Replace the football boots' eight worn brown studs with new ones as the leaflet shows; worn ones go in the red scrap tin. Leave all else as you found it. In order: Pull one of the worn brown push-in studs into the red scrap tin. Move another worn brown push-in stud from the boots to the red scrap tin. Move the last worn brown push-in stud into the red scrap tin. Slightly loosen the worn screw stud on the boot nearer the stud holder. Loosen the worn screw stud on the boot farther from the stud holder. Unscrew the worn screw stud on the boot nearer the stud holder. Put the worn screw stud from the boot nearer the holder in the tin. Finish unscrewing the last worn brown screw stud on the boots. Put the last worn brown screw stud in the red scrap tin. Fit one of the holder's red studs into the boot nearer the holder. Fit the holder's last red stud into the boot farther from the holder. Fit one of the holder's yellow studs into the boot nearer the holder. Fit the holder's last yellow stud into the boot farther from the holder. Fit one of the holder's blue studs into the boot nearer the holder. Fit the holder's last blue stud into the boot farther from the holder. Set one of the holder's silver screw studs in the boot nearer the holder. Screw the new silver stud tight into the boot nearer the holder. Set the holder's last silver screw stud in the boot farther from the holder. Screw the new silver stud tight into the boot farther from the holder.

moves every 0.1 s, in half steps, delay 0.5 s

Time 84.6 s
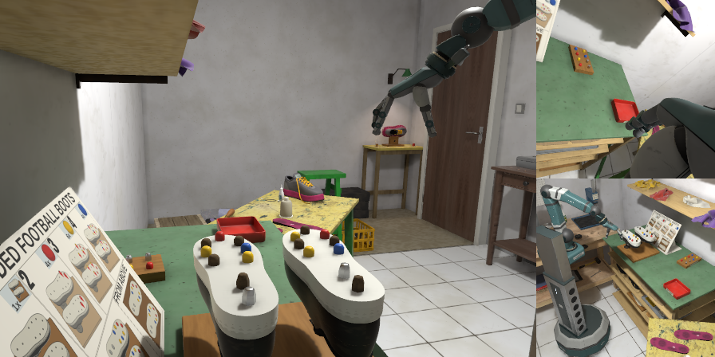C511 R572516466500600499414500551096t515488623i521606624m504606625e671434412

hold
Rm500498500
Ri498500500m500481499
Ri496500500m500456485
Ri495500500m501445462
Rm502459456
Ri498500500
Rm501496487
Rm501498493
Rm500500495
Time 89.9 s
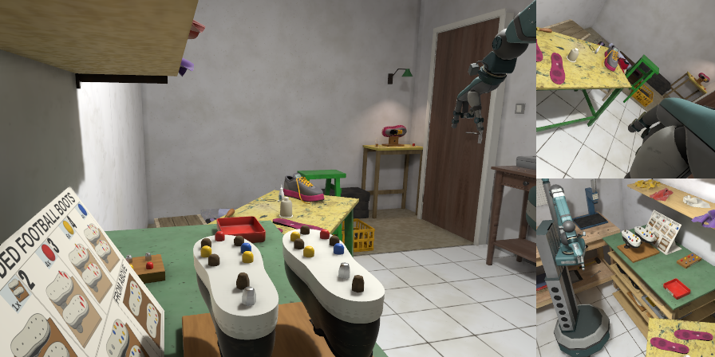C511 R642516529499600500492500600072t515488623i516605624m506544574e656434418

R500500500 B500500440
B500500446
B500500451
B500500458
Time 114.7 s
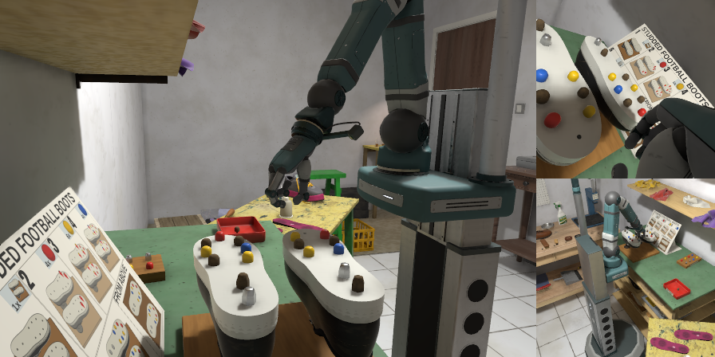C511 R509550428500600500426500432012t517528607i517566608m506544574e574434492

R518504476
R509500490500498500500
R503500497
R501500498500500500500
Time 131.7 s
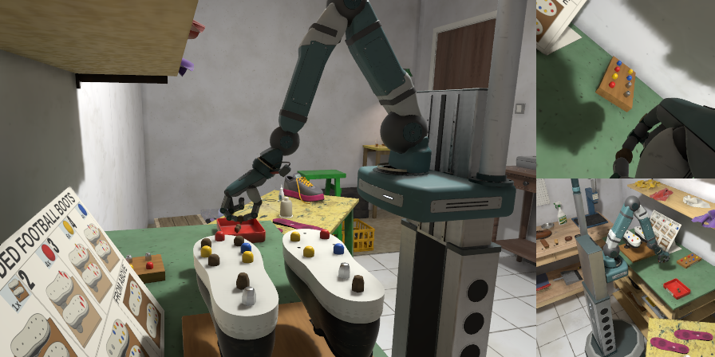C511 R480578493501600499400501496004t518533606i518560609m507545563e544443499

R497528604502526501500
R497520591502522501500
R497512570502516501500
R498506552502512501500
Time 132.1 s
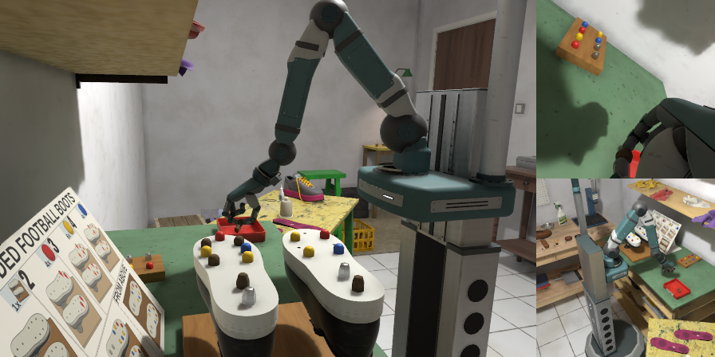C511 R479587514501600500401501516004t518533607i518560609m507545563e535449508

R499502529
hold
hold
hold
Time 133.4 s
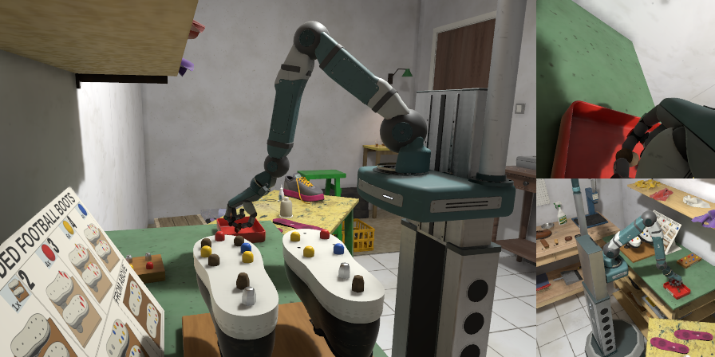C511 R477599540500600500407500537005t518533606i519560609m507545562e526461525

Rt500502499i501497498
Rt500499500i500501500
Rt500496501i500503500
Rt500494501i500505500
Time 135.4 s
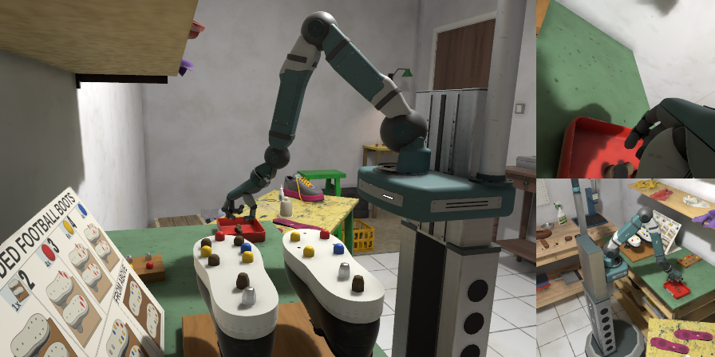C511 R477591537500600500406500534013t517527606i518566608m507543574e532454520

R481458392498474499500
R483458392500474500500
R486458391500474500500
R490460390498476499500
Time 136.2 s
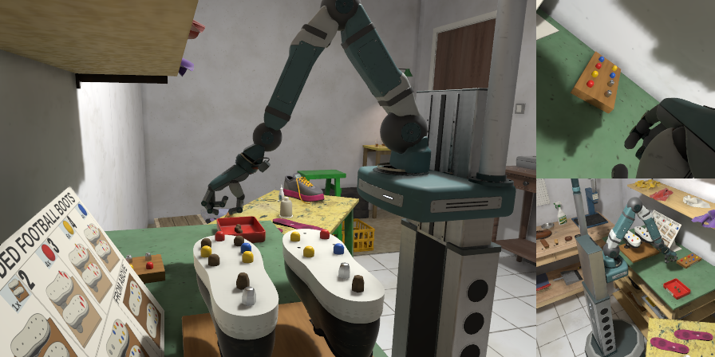C511 R469573494500600501400500496013t517527606i518566608m507543574e542444500

R505466389500476500500
R507468389498478499500
R510468388498478499500
R512470388497478501500
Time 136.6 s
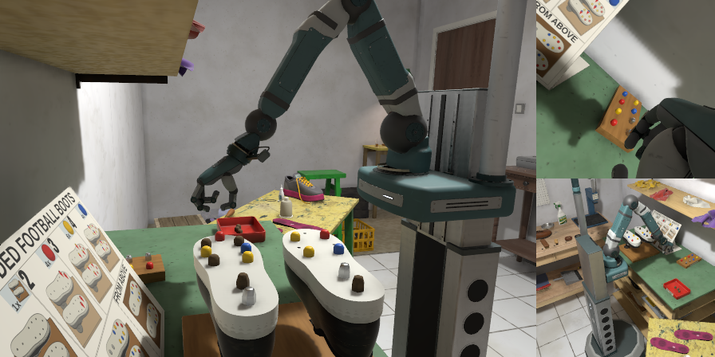C511 R466565473500600501402500478013t517527606i518566608m507543574e546442494

R514472389499478502500
R516476388500478500500
R518478388498480499500
R520482389498482499500
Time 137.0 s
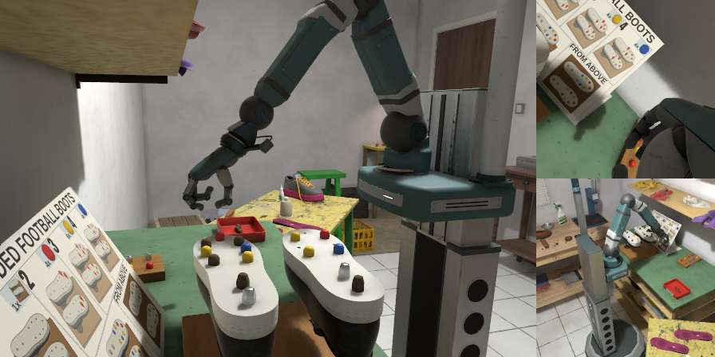C511 R467558451500600501407501463013t517527606i518566608m507543574e549442488

R518486401498484499500
R516490415500486500500
R512494435500488500500
R509498452499492502500
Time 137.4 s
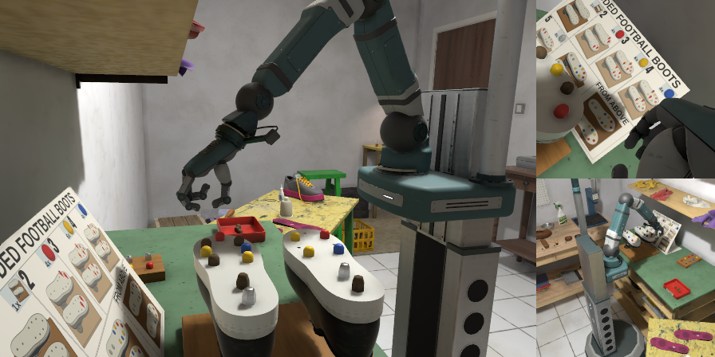C511 R469552428500600501414500448013t517527606i518566608m507543574e550443481

R504498474
hold
hold
R502500501500500500500
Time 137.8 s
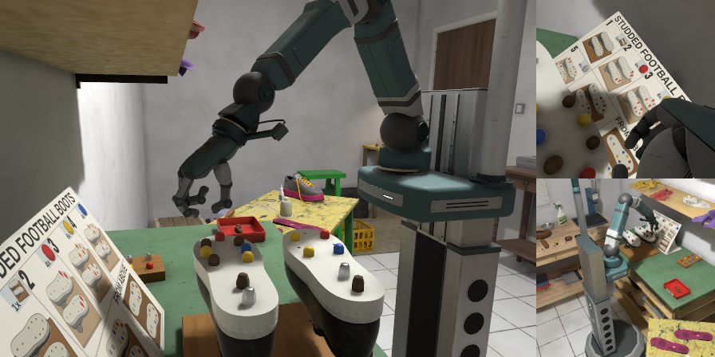C511 R471549408500600500421501438013t517527606i518566608m507543574e549446474

R503504499499502497500
R500518500490516493500
R500536500483528488500
R499544502487522490500
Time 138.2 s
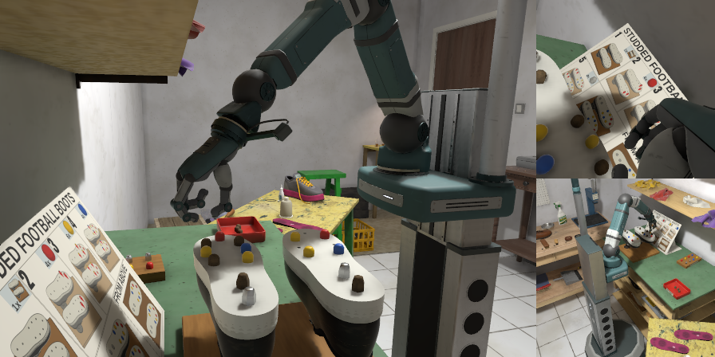C511 R472549402500600500424500435013t517527606i518566608m507543574e548447471

R499544502
R499536502
R500528500500500500500
R500516500
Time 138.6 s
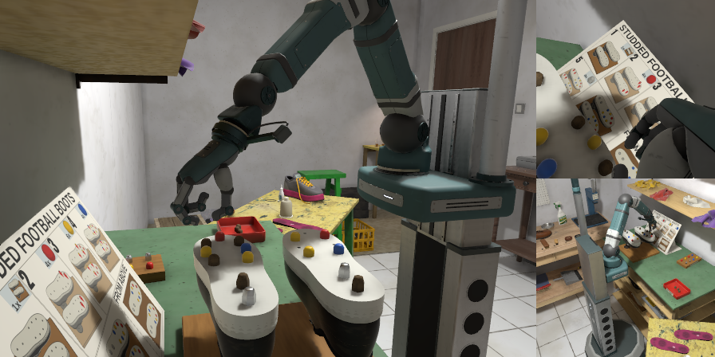C511 R473551402503600496419500441013t517527606i518566608m507543574e548448471

hold
hold
Rt500505500i500495500
Rt501505500
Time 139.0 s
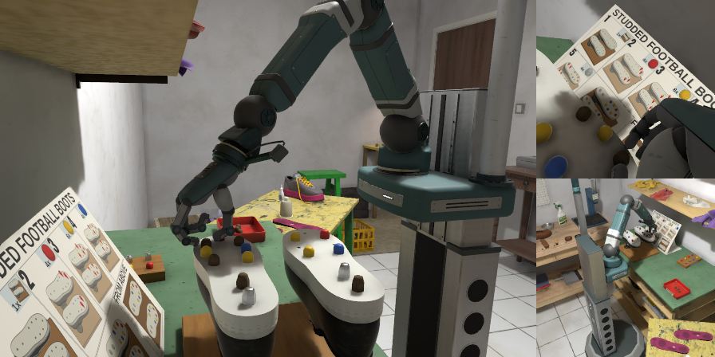C511 R473559402506599491415500447013t517527606i518566608m507543574e545451468

Ri501495500
Ri501495500
Rt500502500i500501500
Rt500502498i500496498
Rt501512493i502487492m500500498
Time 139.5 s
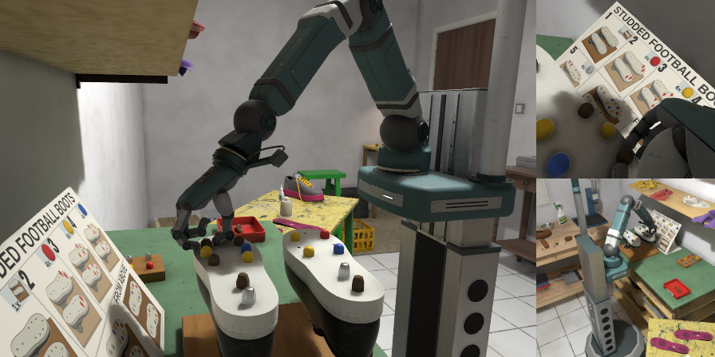C511 R473561402506599491415500447010t517529606i518563608m507543574e544452468

Rt502520488i504479486m500500497
Rt503521487i505478485m500500497
R501496503t503523486i505476484m500500497
R502492501i505476484m500500497
R502486501t503523485i505476483m500500497
R502480501m500500497
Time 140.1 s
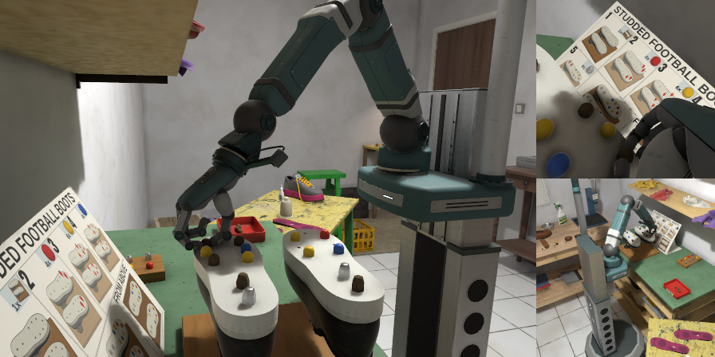C511 R473561401506599491415500447004t518533605i518560607m507543573e544452468

R502472501
R500472506m500500497
R503478532500504500500
R507486565500508500500
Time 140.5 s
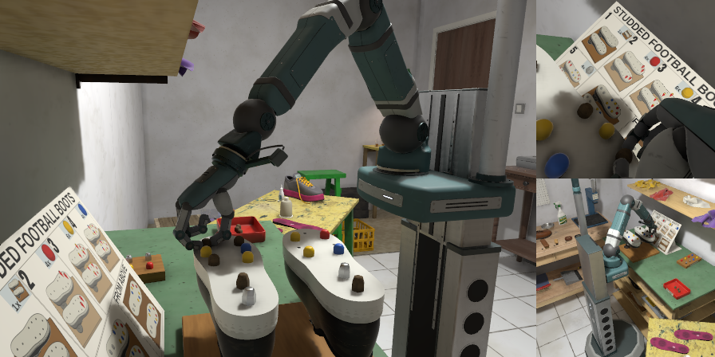C511 R473560402506599492415500447004t518533607i518560609m507544569e544451468

R509492593500512500500m500501498
R506498607502514501500
R506504615502516501500
R505508617502518501500
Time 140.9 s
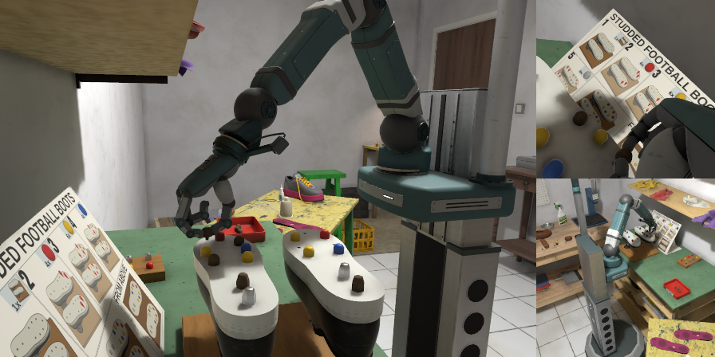C511 R473555402505599491415500447004t518533607i518560609m507544565e546449469

R503512616502518501500
R502516616504518501500
R502522616504520501500
R503526618504522499500
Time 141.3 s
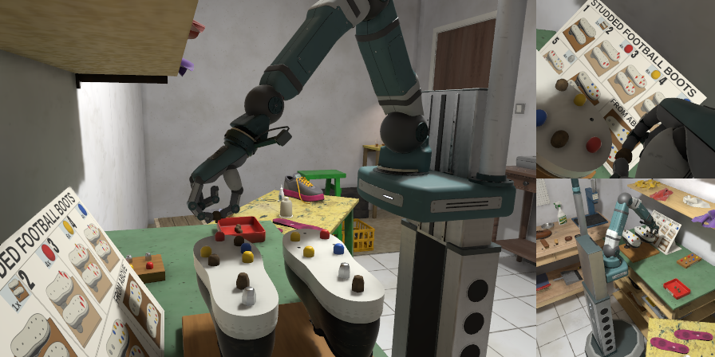C511 R475554421504600491411500455004t518533607i518560609m507544563e551444478

R505528617504522499500
R506530615504522501500
R506534615504522501500
R506536615504524501500
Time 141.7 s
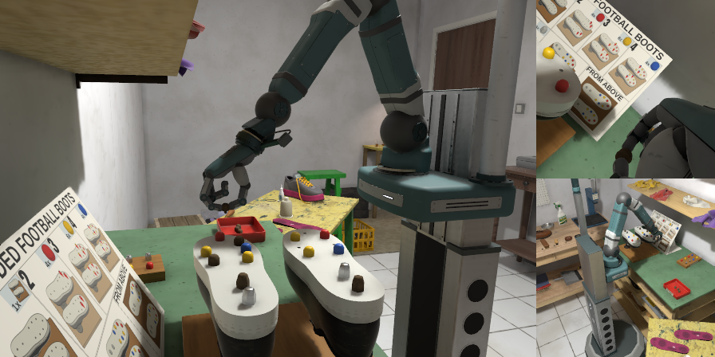C511 R476556445502600492405499467004t518533607i518560609m507545563e555440487

R508538616504524499500
R508542614504524499500
R508544614504524499500
R508544614504526501500
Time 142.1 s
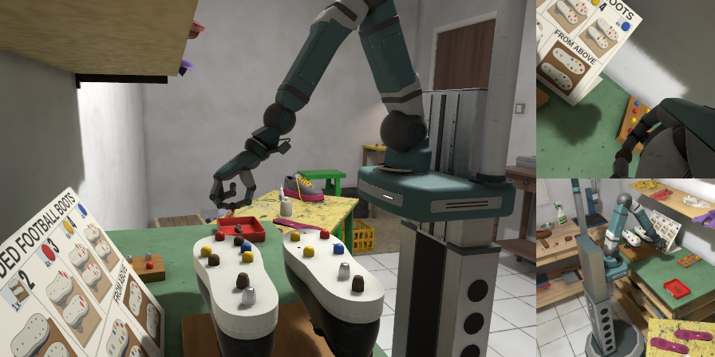C511 R478562468501600493402499483004t518533607i518560609m507545563e555439493

R509544612504526501500
R509546612504526499500
R505548613504526499500
R500548613504526499500
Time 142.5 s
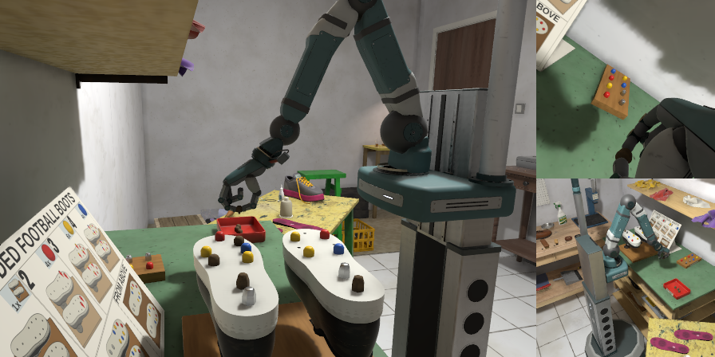C511 R480570490500600495400500500004t518533607i518560609m507545563e551440498

R496546614504524499500
R490542612504522499500
R485534602503520499500
R481526586503516499500
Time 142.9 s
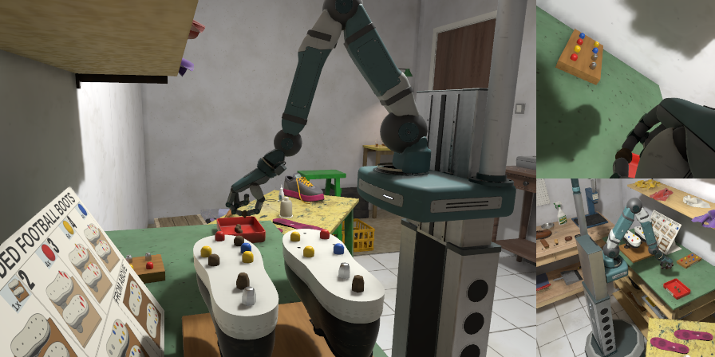C511 R482580511499600497402500518004t518533607i518560609m507545563e543444506

R483518568502512501500t502523485i506476481
R487512548502508501500
R492506527
R496502511
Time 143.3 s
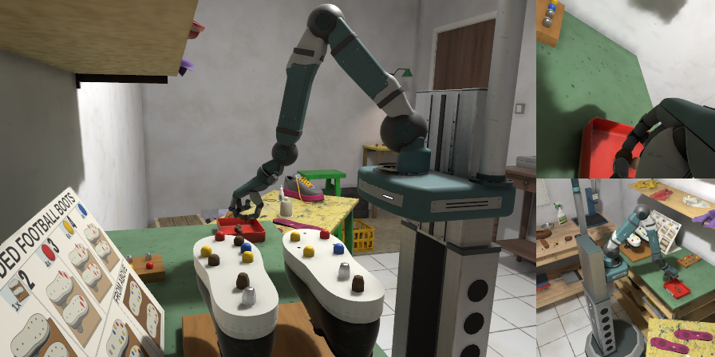C511 R481589533500600499406500534004t518533607i518560609m507545563e535451518

hold
hold
R501502484500496500500t502522486i506477482
R503508465500492500500t501518489i505480486m500501499
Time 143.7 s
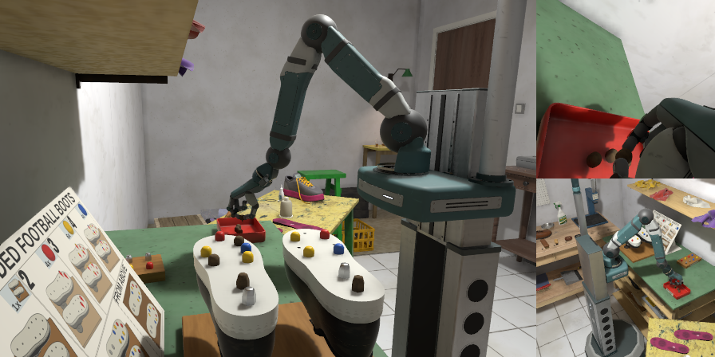C511 R478592545500600499409500541004t518533607i518559609m507545563e532456525

R505516458500490500500t500514492i504484489
R505524464500492500500t500511494i503486491
R503532478t500510495i503487492
R501536490500498500500t500509495i503488492
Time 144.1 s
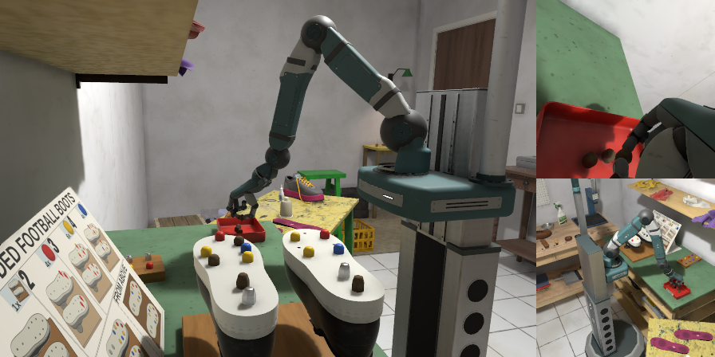C511 R478592546500600500409500541004t518533607i518559609m507545563e531456526

R499524496t500508496i501489493
Rt500507497i499490494
Rt500506497
R500500500i502491494
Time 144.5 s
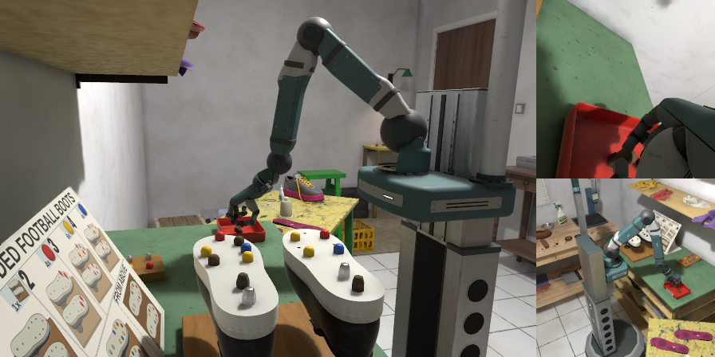C511 R479596538500600500407500536005t518533607i518559609m507546562e529458524

hold
Rt500506497
hold
Rt500505497i501492495
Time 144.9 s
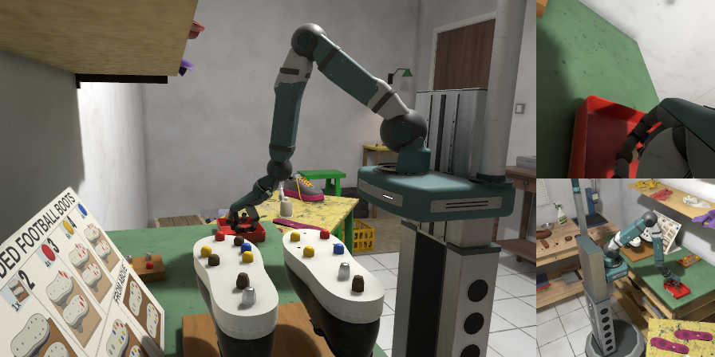C511 R479600538500600500406500535005t518533607i518559608m507546562e525461524

Rt500503499i500496498
Rt500499500i500501500
Rt500497500i500502500
Rt500495501i500504500
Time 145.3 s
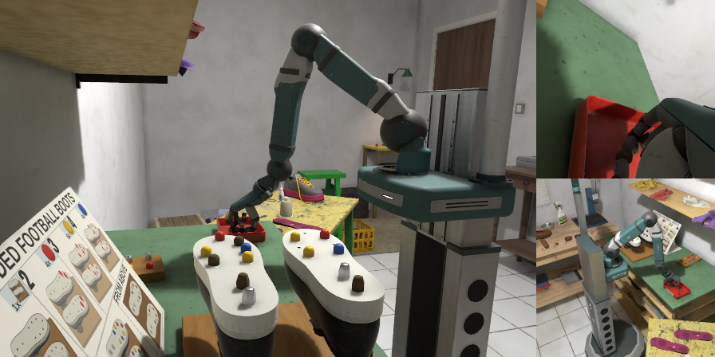C511 R479600538500600500406500535005t518533606i519559608m507546562e525462524

Rt500494500i500506499m500499503
Rt500498500i499505500m500499506
Ri499502500
Rm500500506
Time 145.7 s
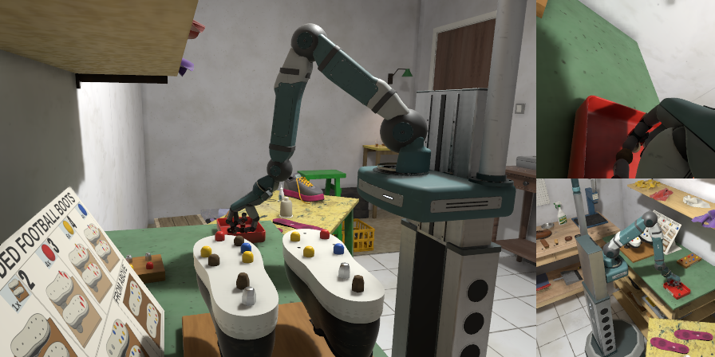C511 R479600538500600500406500535006t517532607i518561608m507546562e525462524

R500494500m500500506
R500482500
R500468500m499499503
R500458500
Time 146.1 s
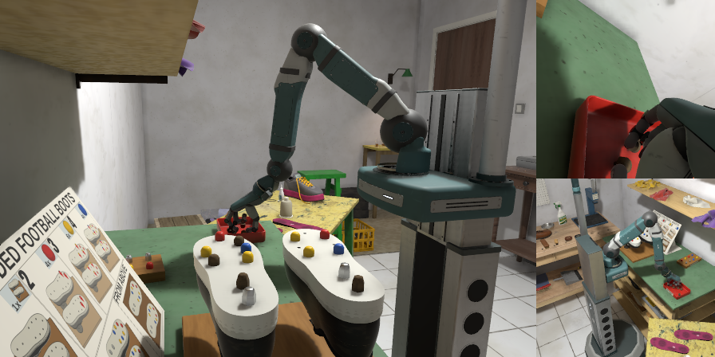C511 R479600538500600500406500535014t517527607i518566608m507544566e525462524

R500458479500496500500
R499466449500488500500m500500501
R497468422500480500500
R492464403500476500500
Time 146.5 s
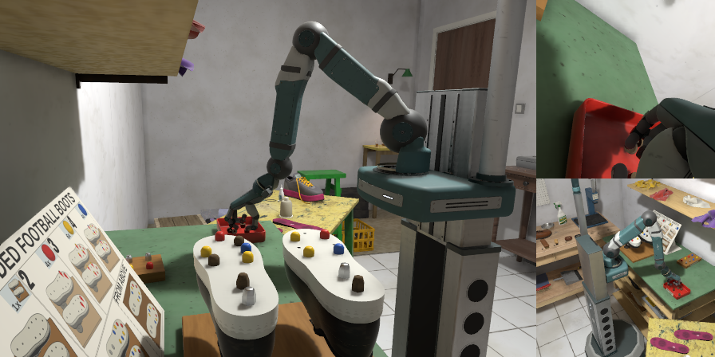C511 R479598538500600500406500535013t517528607i517566608m507544573e526460524

R490458392500472500500
R488456390500472500500
R489454388498472499500
R489454388498472499500
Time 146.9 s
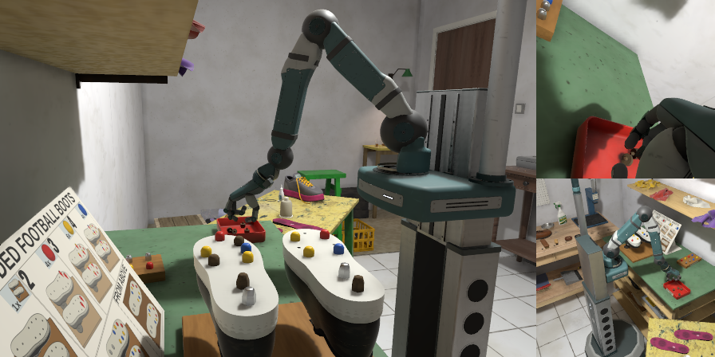C511 R479590531500600500405500530012t517528607i517566608m506543574e532454519

R492454386498472499500
R492456386498472499500
R496456386498472499500
R498456386500472500500
